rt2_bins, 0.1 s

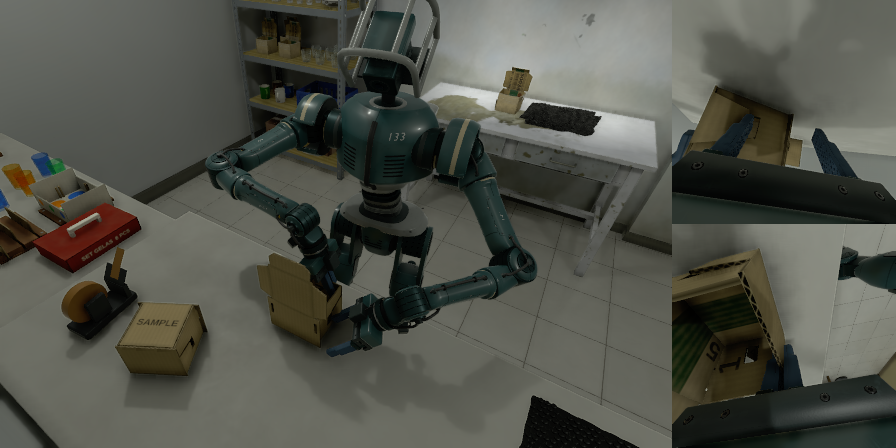R 429 29 72, 1 36 -93, -100 7 2, 3. L 522 81 40, 24 -72 -65, 95 33 -2, 81. Base. Camera 1003 312 782, -71 -34 -62, -43 90 0

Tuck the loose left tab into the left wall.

0 128 128 128 128 128 128 255 128 124 128 128 128 126 67 128 128 128
